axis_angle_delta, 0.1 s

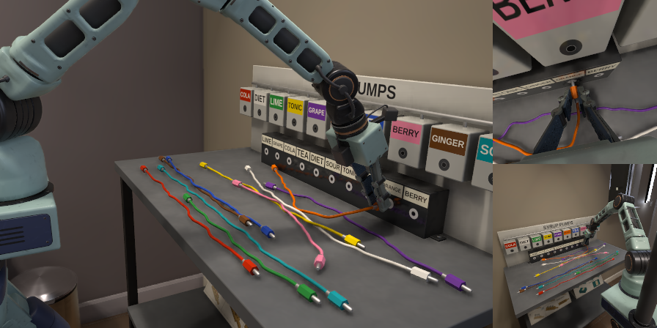R 701 -218 919, 50 1 -86, 3 -100 0, 15. Base. Camera 60 -817 1221, 46 85 -27, 88 -47 2

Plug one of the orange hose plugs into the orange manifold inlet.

position: 0.8 0.0 0.0; gripper: 0.0
base: 0.0 0.0 0.0
